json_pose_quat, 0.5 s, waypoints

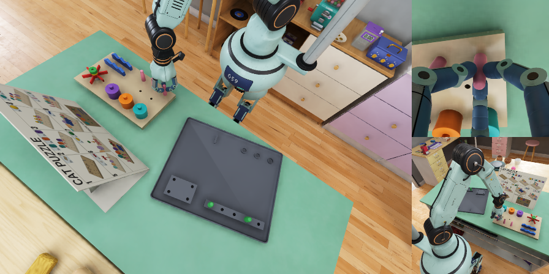R 340 -199 69, -1 -3 -100, 61 79 -3, 9, tips 0 -13 144, 10 6 144, -11 6 143. Base. Camera 697 154 688, -41 -13 -90, -57 81 14
{"arm": {"position": [0.340, -0.199, 0.069], "rotation": [0.001, -0.322, -0.947, 0.014], "gripper": 0.009, "thumb": [0.000, -0.013, 0.144], "index": [0.010, 0.006, 0.144], "middle": [-0.011, 0.006, 0.143]}, "base": [0.000, 0.000, 0.000]}

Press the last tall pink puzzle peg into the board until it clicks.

{"arm": {"position": [0.340, -0.199, 0.057], "rotation": [0.002, -0.322, -0.947, 0.013], "gripper": 0.000, "thumb": [0.000, 0.004, 0.135], "index": [-0.008, -0.007, 0.131], "middle": [0.009, -0.005, 0.130]}}
